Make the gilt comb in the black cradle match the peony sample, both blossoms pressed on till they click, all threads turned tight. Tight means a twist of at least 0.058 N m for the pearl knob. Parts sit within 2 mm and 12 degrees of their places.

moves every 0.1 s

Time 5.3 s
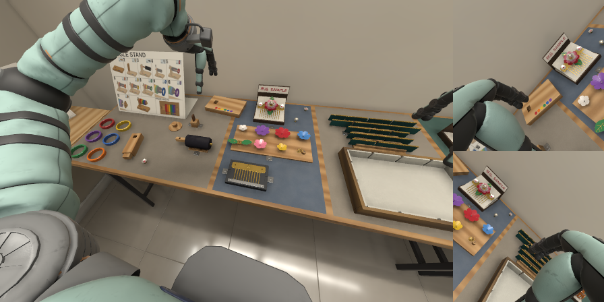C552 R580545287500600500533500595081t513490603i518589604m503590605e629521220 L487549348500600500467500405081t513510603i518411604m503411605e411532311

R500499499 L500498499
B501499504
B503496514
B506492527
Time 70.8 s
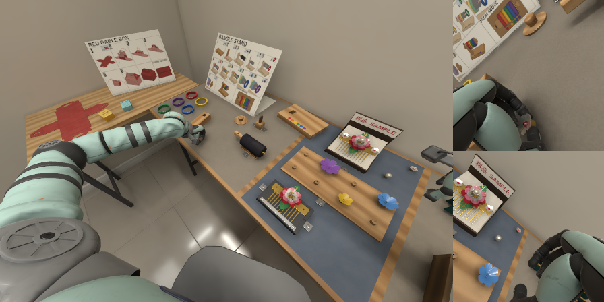C552 R607580280500600500586500551016t514519590i514559592m505537562e628515208 L466628365500600500457500410003t514473590i515452591m505463560e398568299

Li501503499
Lm500500497
hold
Li500503499m500500498
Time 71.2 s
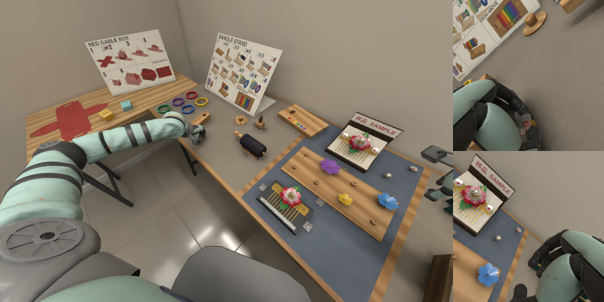C552 R607580280500600500586500551016t514519590i514559592m505537562e628515208 L466628365500600500457500410003t514473590i516452591m505463556e398568299

Lt501497500
L499497499
L499492499
L500486499
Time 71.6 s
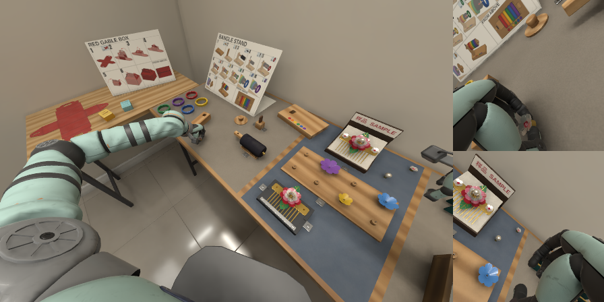C552 R607580280500600500586500551016t514519590i514559592m505537562e628515208 L466626365500600500457500410003t515473591i515452591m505463556e397567299

L500478499
L500471499
L500468499
L500467499
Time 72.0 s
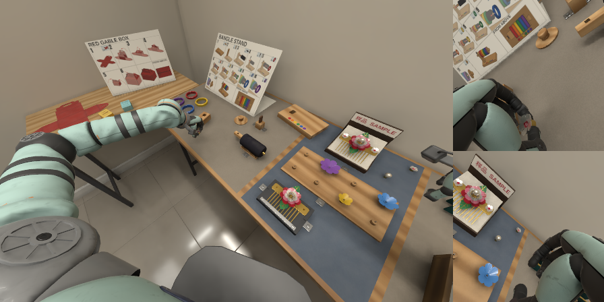C552 R607580280500600500586500551016t514519590i514559592m505537562e628515208 L466616365500600500457500410003t515473591i515452591m505463555e396561300

L501467498500501500500
L505469495499502500500
L518477485499505500500
L531487474500508500500
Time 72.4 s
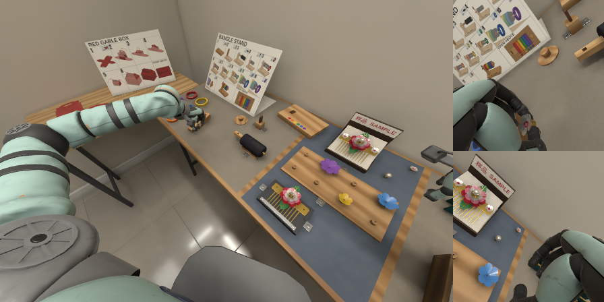C552 R607580280500600500586500551016t514519590i514559592m505537562e628515208 L471603361500600500452500412003t515473591i515452591m505463555e396556301

L537494468500510500500
L539497466500511500500
L540499465500512500500
L540499466500512500500
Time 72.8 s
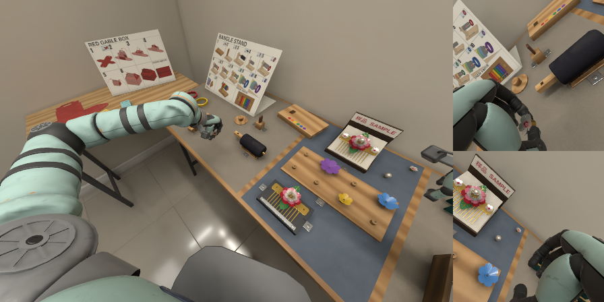C552 R607580280500600500586500551016t514519590i514559592m505537562e628515208 L488603346500600500438500422002t515473591i515452591m505463555e401559305

L540499466499511500500
L540498466499511499500
L540498466500511499500
L540499465500511500500
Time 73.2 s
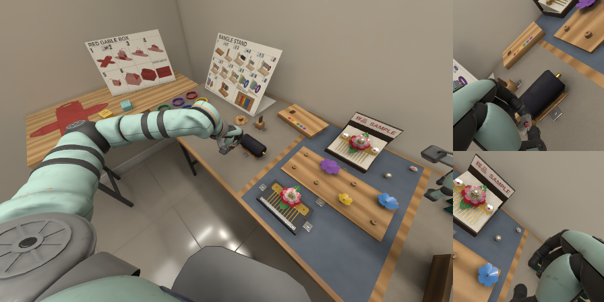C552 R607580280500600500586500551016t514519590i514559592m505537562e628515208 L504603333500600500427500431002t515473591i515452591m505463555e413563311

L540499465500512500500
L540498466500512499500
L539498466499511499500
L539499466499511500500
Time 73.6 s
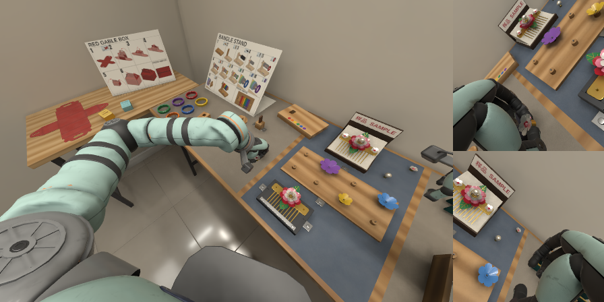C552 R607580280500600500586500551016t514519590i514559592m505537562e627515208 L524603317500600500415500447002t515473591i515452591m505463555e429567316

L538500467500511500500
L536503469500510499500
L527513476500508499500
L517522483500505499500
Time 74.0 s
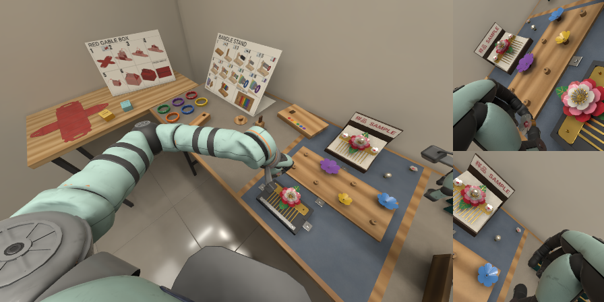C552 R606580280500600500586500551016t514519590i514559592m505537562e627515208 L538608305499600500409500459002t515473591i515452591m505463555e445571317

L508525491500503499500
L501524497
L499518499
L499511499
